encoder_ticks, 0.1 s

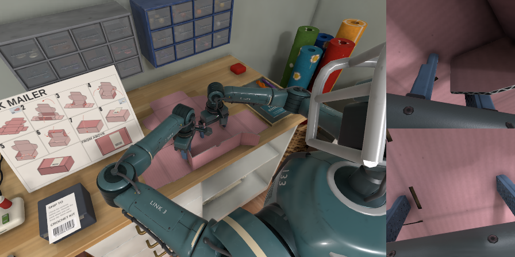R joints 75 18 -76 76 -106 96 -123, 526 -68 15, 1 0 -100, 1 100 0, 110. L joints 89 28 -95 92 -91 85 -76, 478 100 25, 0 1 -100, -63 77 1, 32. Torso joints 430. Base. Camera 29 325 706, 59 -34 -73, -54 -84 -4
2905,2251,1188,2916,838,3136,644,110,3065,2367,961,3097,1015,3015,1179,32,430,0,0,2048

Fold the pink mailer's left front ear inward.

2888,2252,1182,2910,836,3118,628,110,3063,2321,964,3101,1015,3017,1054,32,429,0,0,2048
